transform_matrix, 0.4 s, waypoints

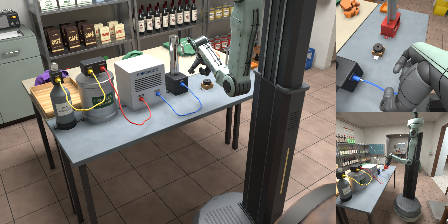R 70 -488 190, 34 -38 -86, -94 -23 -27, 24, tips 22 26 129, 22 86 130, 8 53 90, -13 48 80. Base. Camera 757 1101 947, -26 -82 -50, -94 33 -4
matrix: 0.095 -0.937 0.337 0.070 -0.895 -0.229 -0.383 -0.488 0.436 -0.265 -0.860 0.190; gripper: 0.024; thumb: 0.022 0.026 0.129; index: 0.022 0.086 0.130; middle: 0.008 0.053 0.090; ring: -0.013 0.048 0.080
base: 0.000 0.000 0.000

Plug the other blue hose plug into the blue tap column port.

done
